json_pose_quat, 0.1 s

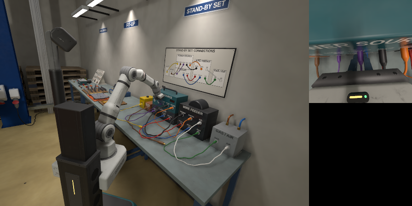R 693 -251 176, 37 -30 -88, -61 -79 2, 18. Base. Camera -637 -457 616, 93 19 -31, 23 -97 7
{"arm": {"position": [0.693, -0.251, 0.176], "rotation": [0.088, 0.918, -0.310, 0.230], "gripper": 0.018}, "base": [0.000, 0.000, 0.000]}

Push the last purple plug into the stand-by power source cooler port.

{"arm": {"gripper": 0.032}}
